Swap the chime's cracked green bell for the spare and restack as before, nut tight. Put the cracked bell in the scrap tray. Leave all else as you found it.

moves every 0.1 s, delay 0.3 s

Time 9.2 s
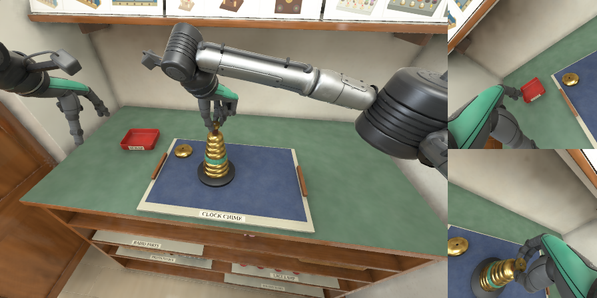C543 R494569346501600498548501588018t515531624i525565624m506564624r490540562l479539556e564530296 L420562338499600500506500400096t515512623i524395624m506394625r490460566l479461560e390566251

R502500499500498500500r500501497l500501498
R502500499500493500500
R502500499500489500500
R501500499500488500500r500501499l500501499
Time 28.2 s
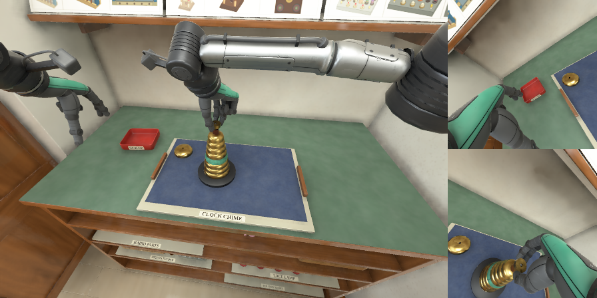C543 R495569346501600499533501594021t516529624i524565625m507565625r491540561l479540555e566517294 L420562338499600500506500400096t515512623i524395624m506394625r490460566l479461560e390566251

R501501498500443501500t500516495i499492497m499491497r499501498
R501501498499446501500t500513496i499494498m500493497r500501499
R501502498499448501500t500504499i500498499m500497499r501500500
R501502498499448502500t500499500i500501500m500501500r501499501l500499501
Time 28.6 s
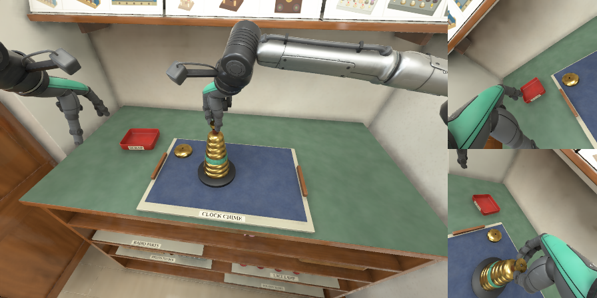C543 R495568346502600498452502588020t515530624i524564625m506565625r490540558l479541552e585521290 L420562338499600500506500400096t515512623i524395624m506394625r490460566l479461560e390566251

R500501498499472502500t500498500r500499501
R500501498500511501500t500498500i500502500m500502500e495497502
R501499498500541500500t500498500i500503500m500503500
R501498497500552500500t500498500i500503500m500503500
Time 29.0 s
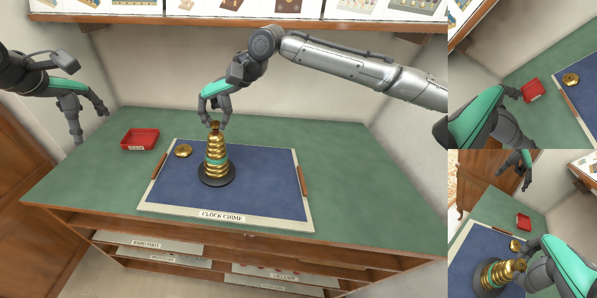C543 R495568346501600499407501536023t516528624i524566625m506566625r491540558l479540552e588529289 L420562338499600500506500400096t515512623i524395624m506394625r490460566l479461560e390566251

R500499498500553500500i500502500m500502500
R499500498501556499500e469483510
R498500499501559499500t499502500i500498500m501498500r499501508l500499507
R498500498501560499500t499504500i500496500m501495500e449488514
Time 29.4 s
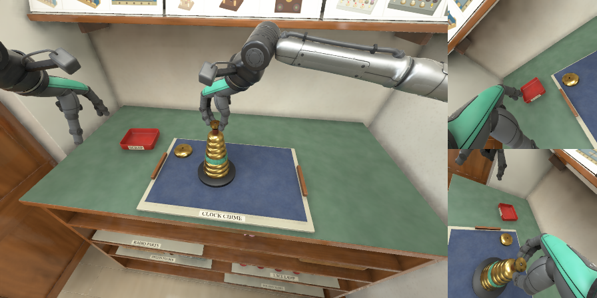C543 R495568346500600498437502578028t516526624i524569625m506569625r491540558l478540553e589524288 L420562338499600500506500400096t515512623i524395624m506394625r490460566l479461560e390566251

R499501498500561499500
R499500497500561499500i500496500m500495500r500500502e436496511
R499501497500553499500t501500500i499500500m499500500
R499500498500514499500t502507499i499498500m500497499r500500499l501500499
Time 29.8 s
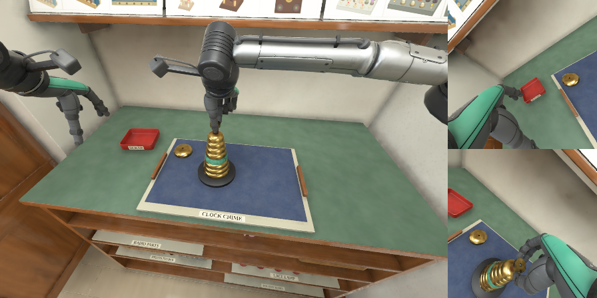C543 R495568346500600499512501599024t515527624i524567625m507567625r490540565l478539559e577517291 L420562338499600500506500400096t515512623i524395624m506394625r490460566l479461560e390566251

R500501498499471499500t502514496i499495498m500493497r500500497l501500497
R502501497499446500500t502518495i499492498m500491496e543508496
R503500497500440500500t501515496i499494498r500500497
R502500497500439500500t499515495i499494498r500500497l501501497e544517492
